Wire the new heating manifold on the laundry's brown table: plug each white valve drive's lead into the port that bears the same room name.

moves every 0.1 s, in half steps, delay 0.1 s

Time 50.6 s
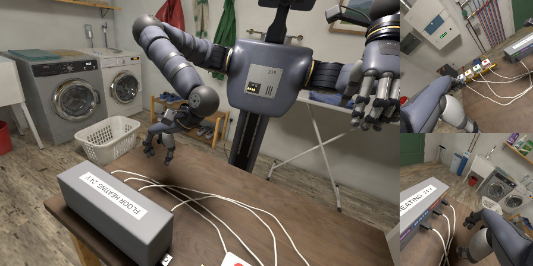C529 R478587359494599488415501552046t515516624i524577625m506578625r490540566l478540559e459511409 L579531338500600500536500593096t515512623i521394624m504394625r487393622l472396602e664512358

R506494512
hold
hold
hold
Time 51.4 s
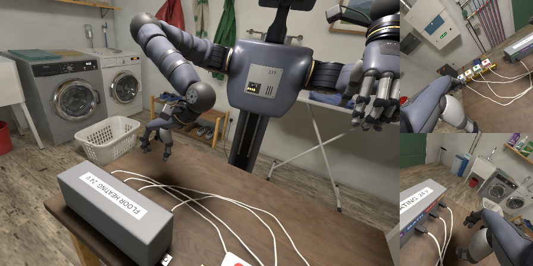C529 R473587361493599488414500552050t515515624i524580625m506580625r490540566l478540559e456510412 L579531338500600500536500593096t515512623i521394624m504394625r487393622l472396602e664512358

R415524495503510500500t500504500i500495500m500495500
R416524493503508500500t500504500i500496500m500495500
R417522492503510500500t500503500i500496500m500495500
R421522490502510501500t500503500i500496500m500495500
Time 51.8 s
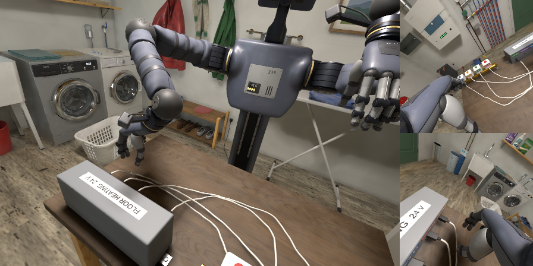C529 R454592360494599491418500558039t515520624i524574625m506574625r490540566l478540559e451514417 L579531338500600500536500593096t515512623i521394624m504394625r487393622l472396602e664512358

R438522480t500504500i500496500m500496500
R457524471500502500500
R475524470t500502500i500499500
R486524478t500509498i500496499m500495498r500500498l501500499
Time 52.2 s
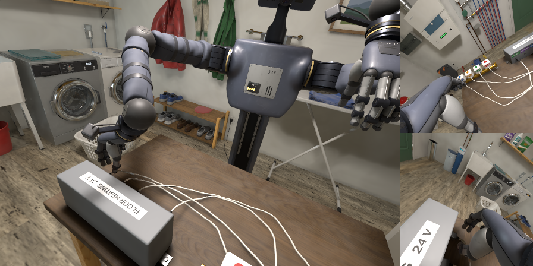C529 R442598355494599492421500561031t515523624i524569625m506569625r490540566l478540559e451519416 L579531338500600500536500593096t515512623i521394624m504394625r487393622l472396602e664512358

R494522488t500502500i500499500m500499500r501500500l501499501
R498520499t500509498i500496499m500496499r500500498l501500499
R500512500t500497501i500501501m500503501r500500501l500500501
R500504500m500502501
